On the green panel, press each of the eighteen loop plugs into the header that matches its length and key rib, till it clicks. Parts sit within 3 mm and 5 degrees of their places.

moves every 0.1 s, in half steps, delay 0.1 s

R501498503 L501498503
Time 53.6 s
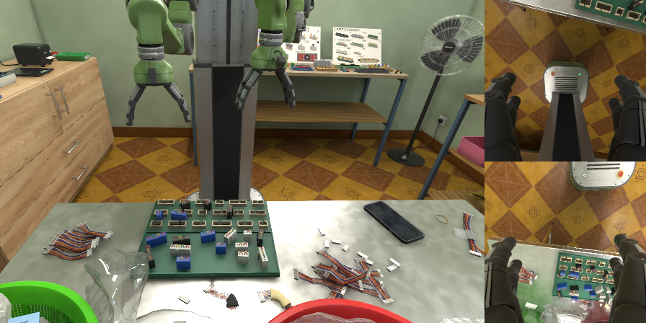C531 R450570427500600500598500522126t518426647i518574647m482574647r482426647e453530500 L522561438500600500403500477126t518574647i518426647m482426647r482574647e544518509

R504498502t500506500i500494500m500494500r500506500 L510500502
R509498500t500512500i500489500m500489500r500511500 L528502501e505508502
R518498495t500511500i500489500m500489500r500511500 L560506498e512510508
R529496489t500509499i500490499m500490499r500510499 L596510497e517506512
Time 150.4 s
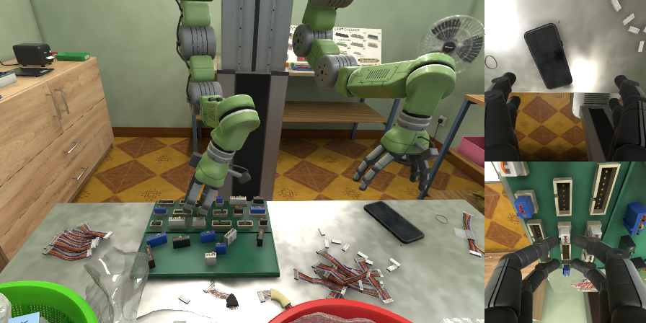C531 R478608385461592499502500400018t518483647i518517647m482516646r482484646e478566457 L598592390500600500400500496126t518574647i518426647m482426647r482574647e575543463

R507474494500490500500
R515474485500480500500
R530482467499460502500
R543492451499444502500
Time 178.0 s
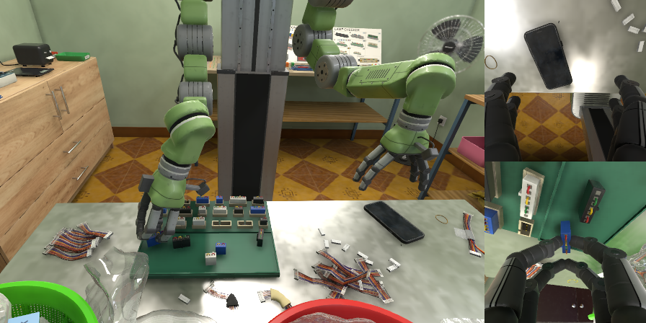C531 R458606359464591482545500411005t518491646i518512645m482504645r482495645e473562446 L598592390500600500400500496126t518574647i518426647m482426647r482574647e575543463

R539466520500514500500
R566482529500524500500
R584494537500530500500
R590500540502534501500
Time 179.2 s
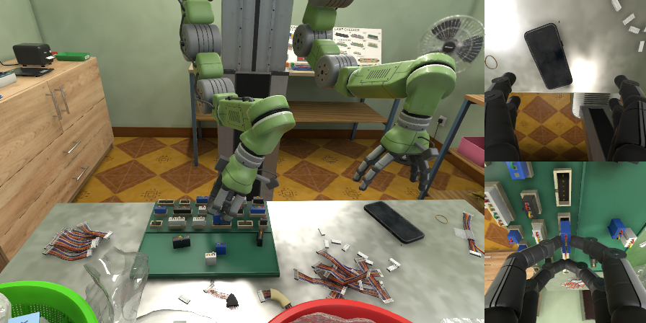C531 R493606375459591498503500400005t518491646i518512645m482504645r482495645e486560445 L598592390500600500400500496126t518574647i518426647m482426647r482574647e575543463

hold
hold
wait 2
R497496501
hold
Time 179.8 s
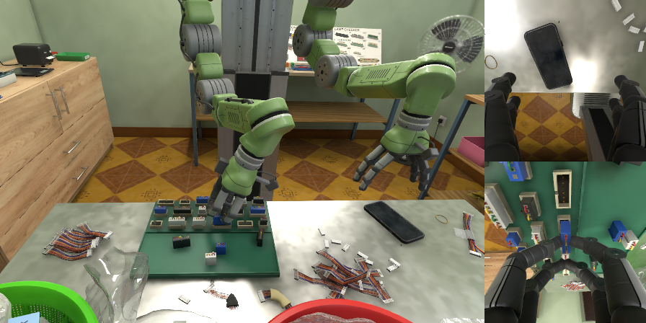C531 R493606375459591498503500400005t518491646i518512645m482504645r482495645e486560445 L598592390500600500400500496126t518574647i518426647m482426647r482574647e575543463

hold
hold
R498502504498502504500
R499504506498502505500
R498508505498502505500
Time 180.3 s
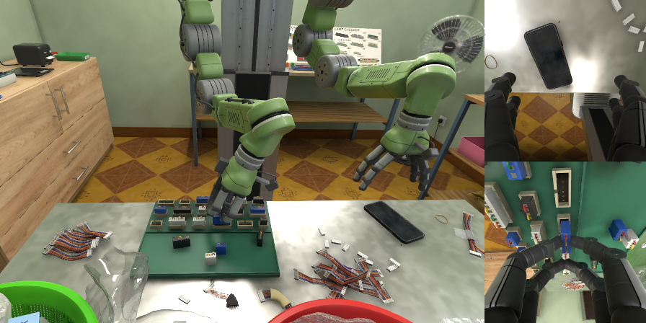C531 R492607375458591498502499400005t518491646i518512645m482504645r482495645e487560446 L598592390500600500400500496126t518574647i518426647m482426647r482574647e575543463

R498510504
R497516503500500500500
R492522503
R489528504
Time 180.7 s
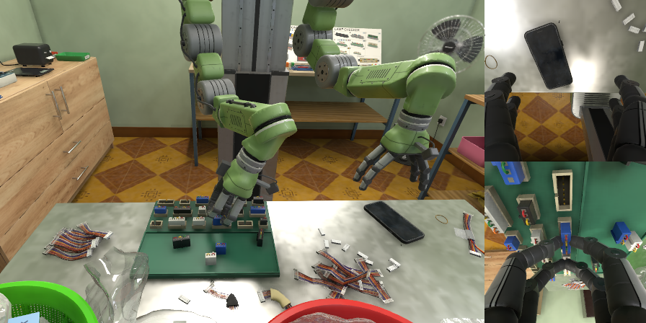C531 R493609375457590497502498400005t518491645i518512645m482504645r482495645e487561446 L598592391500600500400500496126t518574647i518426647m482426647r482574647e575543463

R489532504
R489530506
R489520504
R494506504
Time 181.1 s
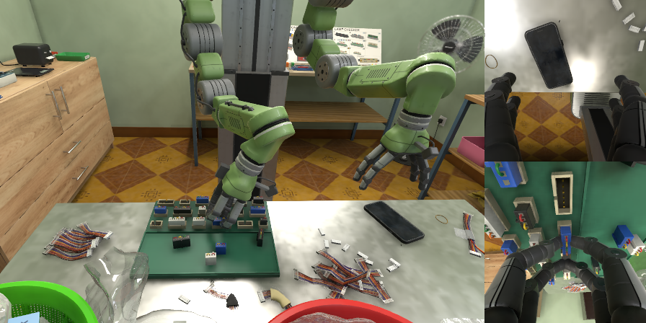C531 R492610375458591497502497400005t518491645i518512645m482504645r482495645e486561446 L598592391500600500400500496126t518574647i518426647m482426647r482574647e575543463

R498494504
R499494502
R498494504
R498494504
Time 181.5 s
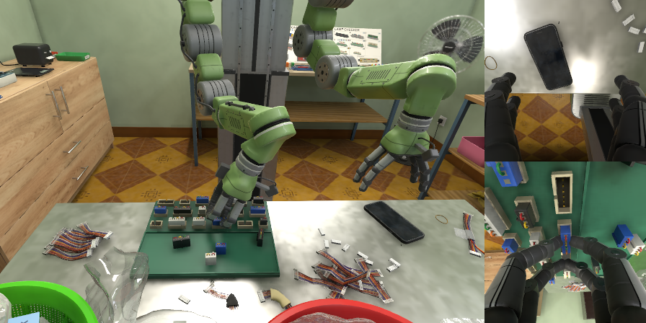C531 R492609375457590498502499400005t518491645i518512645m482504645r482495645e487561446 L598592390500600500400500496126t518574647i518426647m482426647r482574647e575543463

hold
Rt500520489i500470484m500472482r500528482
Rt500507497i500489496m500490495r500511495
Rt500499500i500501500m500501500r500499500
Rt500499500
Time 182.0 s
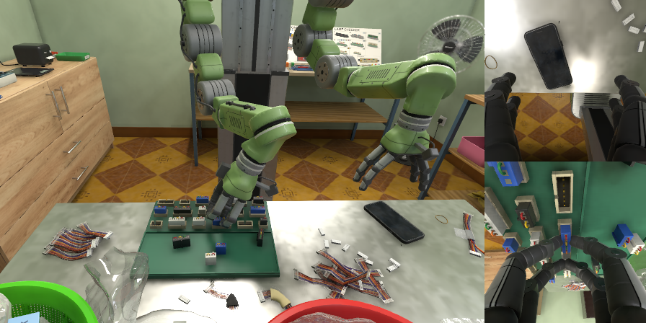C531 R493609375457590498502499400008t518490646i518514646m482506646r482494646e487561446 L598592390500600500400500496126t518574647i518426647m482426647r482574647e575543463

Rt500499500i500501500m500501500r500499500
Rt500498499i500501499m500501499r500498499
Rt500495500i500504500m500505500r500494500
Ri500505500m500509500r500492500
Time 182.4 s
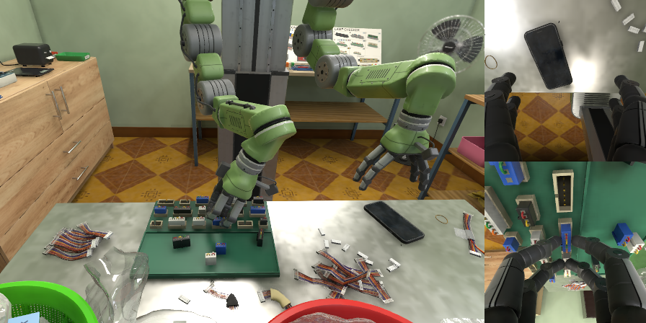C531 R492609375457590498502499400014t518487645i518516646m482508646r482490645e487561446 L598592390500600500400500496126t518574647i518426647m482426647r482574647e575543463

Rt500497501i500504501r500493501
Ri500500501m500506501
R499498502i500498501
R499490502i500497500
